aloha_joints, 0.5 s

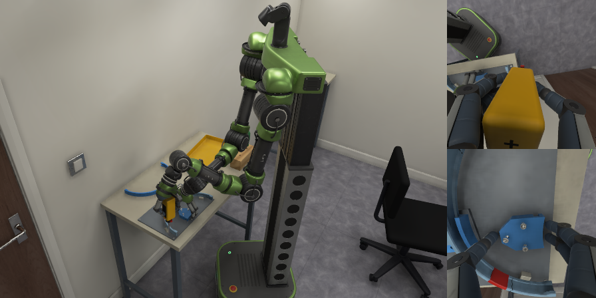R joints -52 14 73 -40 -87 -89, 425 108 876, 0 0 -100, -81 59 0, 78, tips 0 -48 145, 12 47 147, -12 46 147. L joints 8 3 125 -19 -91 -156, 486 316 1092, 0 0 -100, 78 63 0, 35, tips 0 24 143, 12 -28 146, -12 -28 147. Torso joints 769. Base. Camera 365 1376 2132, -8 -82 -57, -100 7 4
[0.144, 0.051, 2.174, -0.330, -1.595, -2.725, 0.28, 0.000, 0.024, 0.143, 0.012, -0.028, 0.146, -0.012, -0.028, 0.147, -0.913, 0.242, 1.278, -0.701, -1.511, -1.553, 0.62, 0.000, -0.048, 0.145, 0.012, 0.047, 0.147, -0.012, 0.046, 0.147, 0.769, 0.000, 0.000, 0.000]

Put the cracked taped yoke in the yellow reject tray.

[0.143, 0.052, 2.176, -0.330, -1.598, -2.726, 0.16, 0.000, -0.014, 0.123, 0.012, 0.006, 0.133, -0.012, 0.006, 0.133, -0.854, 0.183, 1.530, -0.708, -1.741, -1.578, 0.62, 0.000, -0.049, 0.145, 0.012, 0.047, 0.147, -0.012, 0.047, 0.147, 0.769, 0.000, 0.000, 0.000]
